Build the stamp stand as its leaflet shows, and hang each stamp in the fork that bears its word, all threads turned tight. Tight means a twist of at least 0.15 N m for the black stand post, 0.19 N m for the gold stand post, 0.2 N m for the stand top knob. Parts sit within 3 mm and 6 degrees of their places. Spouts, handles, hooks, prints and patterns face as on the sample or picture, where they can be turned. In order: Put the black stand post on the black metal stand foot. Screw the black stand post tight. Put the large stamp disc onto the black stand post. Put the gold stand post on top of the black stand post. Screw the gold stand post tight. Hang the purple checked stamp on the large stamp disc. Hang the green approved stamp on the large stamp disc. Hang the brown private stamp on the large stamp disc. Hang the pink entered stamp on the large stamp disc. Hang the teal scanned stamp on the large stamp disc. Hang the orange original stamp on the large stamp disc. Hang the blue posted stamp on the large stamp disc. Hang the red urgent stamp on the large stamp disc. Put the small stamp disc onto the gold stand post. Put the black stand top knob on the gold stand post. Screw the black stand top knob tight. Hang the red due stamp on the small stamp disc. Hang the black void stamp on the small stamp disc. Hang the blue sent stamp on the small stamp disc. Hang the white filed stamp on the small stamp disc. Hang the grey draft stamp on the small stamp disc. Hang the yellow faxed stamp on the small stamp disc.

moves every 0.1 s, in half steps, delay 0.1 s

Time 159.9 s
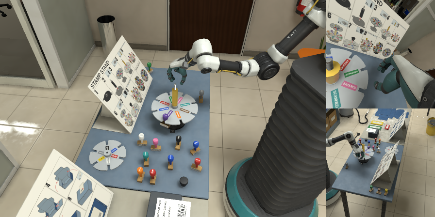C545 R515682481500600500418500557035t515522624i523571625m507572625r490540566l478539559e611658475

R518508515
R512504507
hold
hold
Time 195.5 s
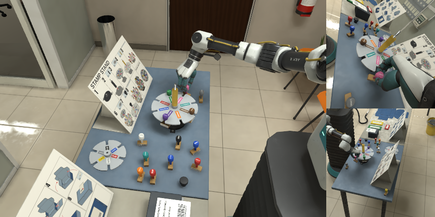C545 R526688476500600500428500431015t515533623i524563625m505563625r490543555l478542550e599627442

R489498475496492502500
R488498474
R489498473
R489498475
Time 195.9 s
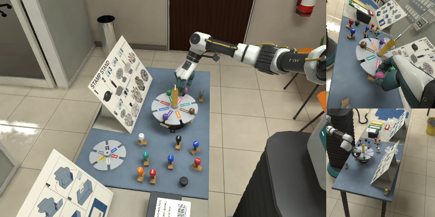C545 R523689472499600497431497428015t515533623i524563625m505563625r490543555l478542550e597628441

R491500479
R493504484
R496506489
R498506493
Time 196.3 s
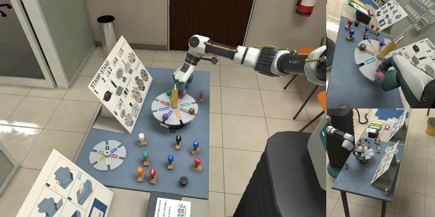C545 R522690469499600497431498428015t515533623i524563625m505563625r490543555l478542550e598630440

R501506496
R503504497t502516495i498491498m500492497
R503502497t500506498i499497499m500497499
Rt500499500i500501500m500501500
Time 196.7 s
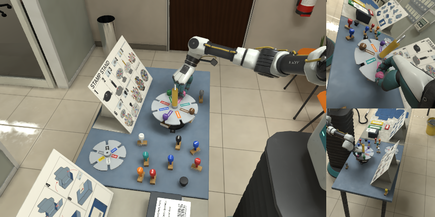C545 R521691468499600497431497428015t515533624i524563625m505564625r490543555l478542550e597630440

Rt500497500i500503500m500503500
Rt500496500i500504500m500504500
hold
Rt500497500m500501500r500499502l500499501
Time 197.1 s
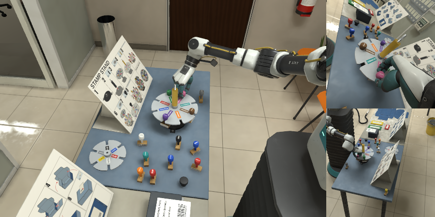C545 R521692468499600497431497428023t515529624i524567625m505567625r490543555l478542550e597631439

Rt500498500
Rt500498500r500498502l500500501
Rm501501500r500498503l501499505
Rt500498500i500501500r500499506l501499504
Rt500498501
Rr500499503l501498503
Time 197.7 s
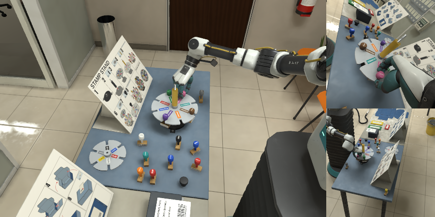C545 R521692468499600497431497428027t515526623i524568625m506569625r490540560l478540555e597631439

Rr500500502
R500486497501500498500t500497500i500503500m500503500r500500502l501499502
R500466497504500498500l500500501
R484442497506498500500r500501502l500501501
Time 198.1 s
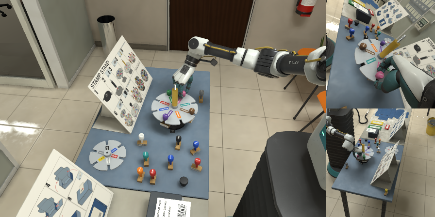C545 R521690468500600498431498428032t515523624i524570625m506570625r490540565l479538558e597631440

R460422495
R434414482501492498500l500501501
R421418460501484498500
R420432430500478500500
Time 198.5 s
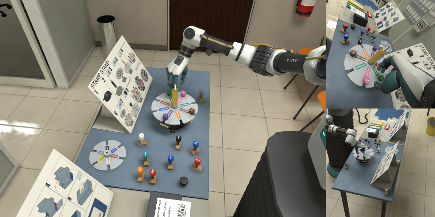C545 R513676467500600500434500425035t515522624i524572625m506572625r490541566l479539559e592628440

R431452405500474500500
R448480388500472500500
R458504379500474500500
R465522377500478500500
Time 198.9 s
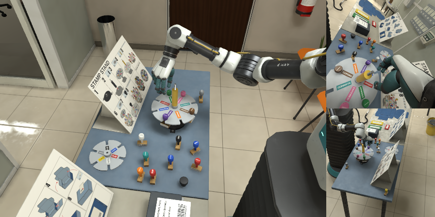C545 R499669448500600500448500415035t515522624i524572625m506572625r490541566l478539559e577632432

R465536377500480500500
R464544381500482500500
R463548383500482500500
R463548385500484500500
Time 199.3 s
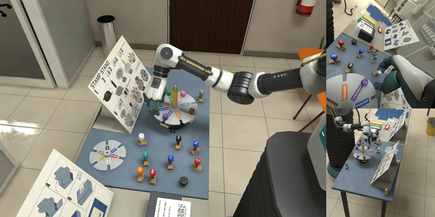C545 R492677425500600500460500408035t515522624i524572625m506572625r490541566l478539559e570642418

R463552385500484500500
R464552394500484500500
R466550404500486500500
R470544420500490503500
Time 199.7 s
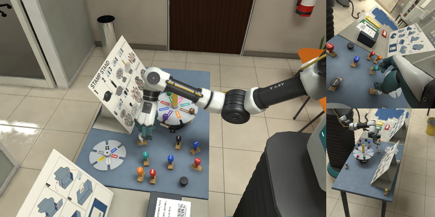C545 R484688403501600500470500404035t515522624i524572625m506572625r490541566l478539559e561647400

R479542438500492503500
R488532461500494500500
R494522479
R498512493
